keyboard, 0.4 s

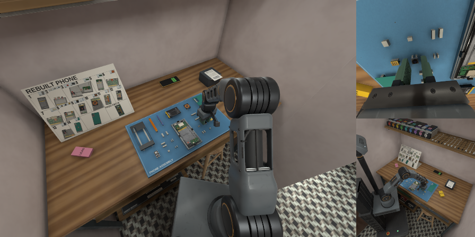R 156 663 492, 0 100 0, -86 0 -52, 26. Base. Head 10 53. Camera 696, 0 80 61, 100 0 0

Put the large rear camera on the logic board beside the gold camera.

> x17
